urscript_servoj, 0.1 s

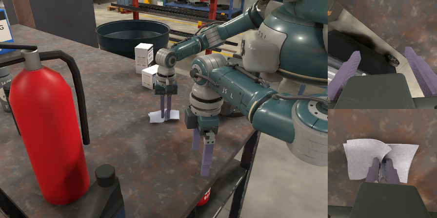R joints 43 44 -58 86 58 -84 130, 351 -240 895, 0 0 -100, -100 9 0, 10. L joints 71 39 -78 110 76 -94 69, 317 134 1011, 0 0 -100, 0 -100 0, 80. Torso joints 668. Camera 467 591 1440, -11 -84 -53, -99 13 1
servoj([0.7539, 0.7603, -1.0193, 1.5092, 1.0188, -1.4674, 2.2712]) # right
rq_move(223) # right
servoj([1.2468, 0.6858, -1.3695, 1.9158, 1.3335, -1.6466, 1.1959]) # left
rq_move(0) # left
set_torso([0.668])

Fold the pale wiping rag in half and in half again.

servoj([0.7506, 0.7584, -1.0215, 1.5050, 1.0152, -1.4620, 2.2704]) # right
rq_move(230) # right
servoj([1.2471, 0.6868, -1.3692, 1.9172, 1.3343, -1.6474, 1.1963]) # left
